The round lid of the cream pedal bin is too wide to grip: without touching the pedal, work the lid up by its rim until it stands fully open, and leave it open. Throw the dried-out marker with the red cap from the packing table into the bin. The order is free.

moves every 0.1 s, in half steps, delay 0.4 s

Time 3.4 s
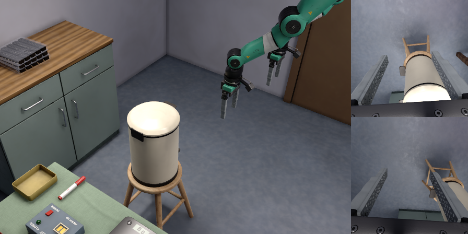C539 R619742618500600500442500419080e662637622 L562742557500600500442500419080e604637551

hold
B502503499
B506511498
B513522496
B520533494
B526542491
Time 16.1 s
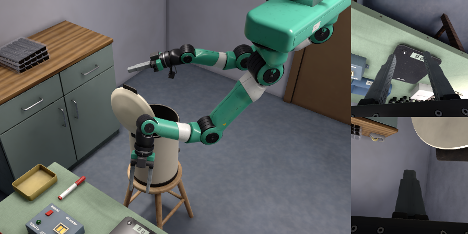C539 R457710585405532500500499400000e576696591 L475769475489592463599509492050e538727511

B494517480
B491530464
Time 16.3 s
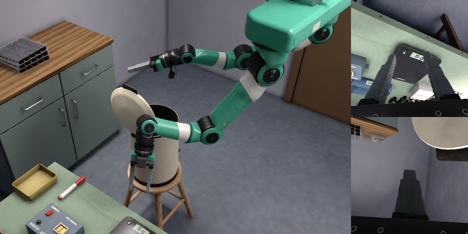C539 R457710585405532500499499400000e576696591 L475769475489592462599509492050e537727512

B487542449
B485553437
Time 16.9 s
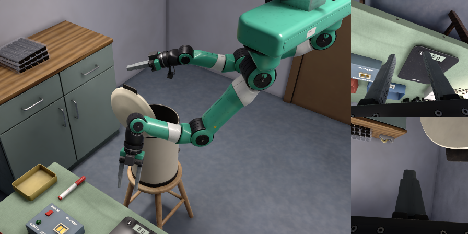C539 R455710591406532513486499401000e574696580 L458770479484592464597508478050e525727507

B483561427
B485554434
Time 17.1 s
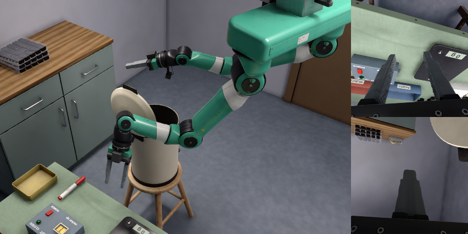C539 R454710595408532522476499403000e571696572 L445769484480592466595508468050e514727505

B487545445
B490534459
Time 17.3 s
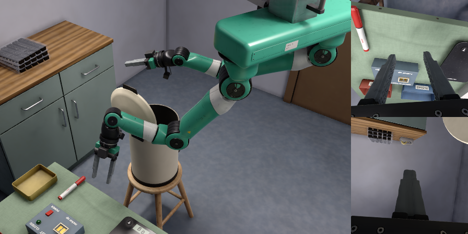C539 R453710599411532532465499406000e567696564 L432769490477592468590508458050e503727503

R502500501 B493522474
hold
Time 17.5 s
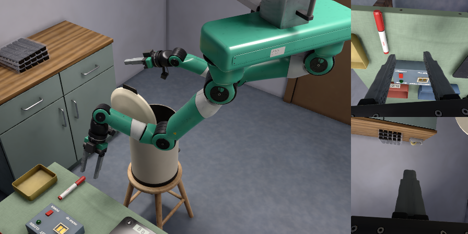C539 R452710604415532541456499410000e563696558 L421769497474592471586508450050e493727503

hold
hold
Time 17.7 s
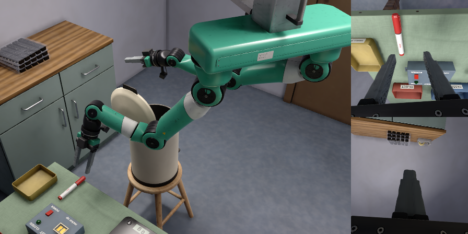C539 R452710607417532546451499413000e559696553 L414769502472592472583508444050e487727504

hold
hold
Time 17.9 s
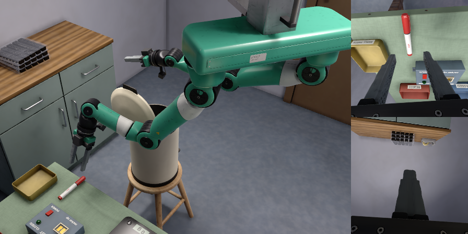C539 R452710607418532548449499414000e558696552 L412769504471592473581508442050e485727504

hold
hold
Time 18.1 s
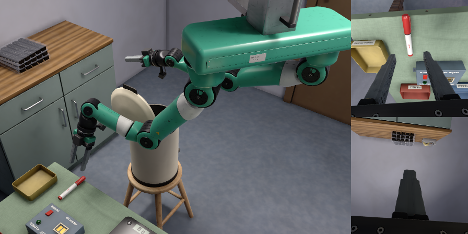C539 R453710608418532548449499414000e558696552 L413770504472592473581508443050e485727504

L487540490499500497486
L476580481497500493500
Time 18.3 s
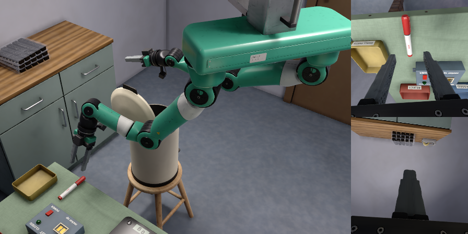C539 R453710608418532548449499414000e559696552 L412769504471592473581509443050e485727504

L467616473495500492500
L467616473495502492500
L476582481
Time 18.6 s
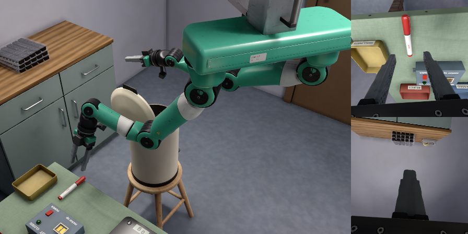C539 R453710608418532548449499414000e559696552 L412769504471592473581509443050e485727504

L487542490
L495512497
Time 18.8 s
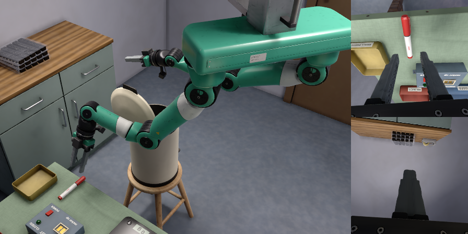C539 R453710608418532548449499414000e559696552 L410777502474592472582506443036e483725503

hold
hold
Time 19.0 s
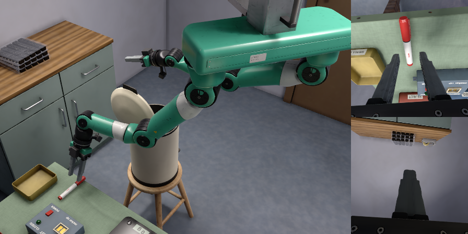C539 R453710608418532548449499414000e558696552 L407787499476592471582503442036e479722503

L497512498500498500500
L495524497
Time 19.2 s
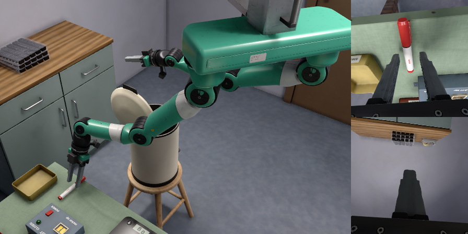C539 R453710607418532548449499414000e558696552 L406790499476592470581503442036e478722503

L491532495
L493528496
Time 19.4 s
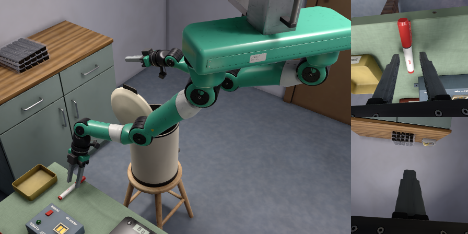C539 R453710608418532548449499414000e558696552 L406790499476592471581503442036e478722503

L495518497
hold
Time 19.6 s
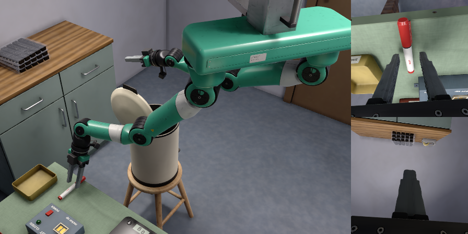C539 R453710608418532548449499414000e558696552 L406791498476593471582503442036e477721503

hold
L500500500501500498464
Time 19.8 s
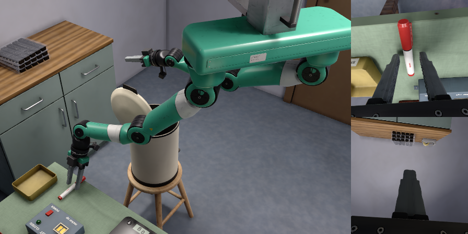C539 R453710608418532548449499414000e558696552 L405794498476592470582503443036e476719503

hold
hold
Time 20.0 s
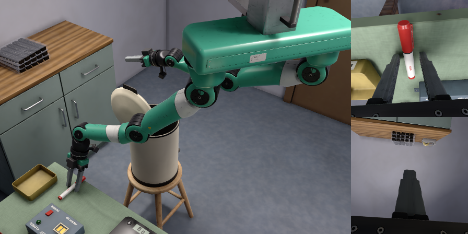C539 R453710608418532548449499414000e558696552 L405796498476592470582503443036e475718503

hold
hold
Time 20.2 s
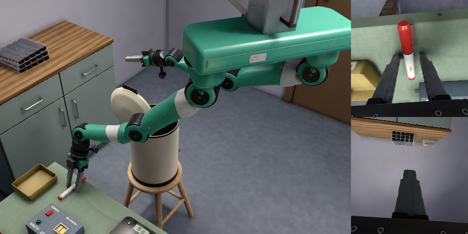C539 R453710608418532548449499414000e558696552 L405796498476592470582503443036e475718503

hold
hold
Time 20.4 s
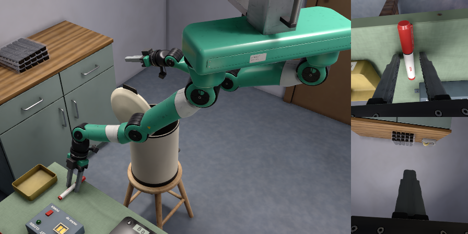C539 R453710608418532548449499414000e558696552 L405796498477593471582502443022e474718503

hold
L505478503501500505500
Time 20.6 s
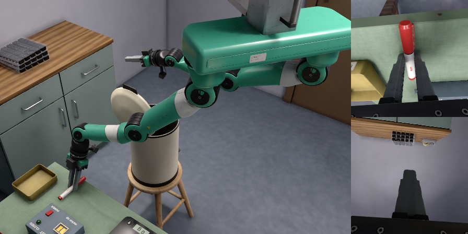C539 R453710608418532548449499414000e558696552 L405796498477593471582502443016e474718503

L514454508503502511500
L524436514505504519500
L543434521506506525500
L557436529509508531500
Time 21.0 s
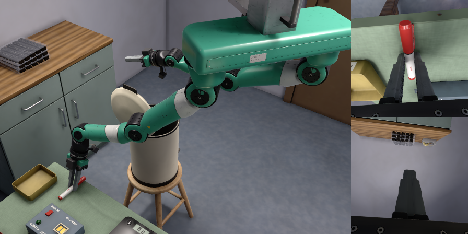C539 R453710608418532548449499414000e558696552 L405795498476593471582503443016e475719503

L575442538512510538500
L588450543514510543500
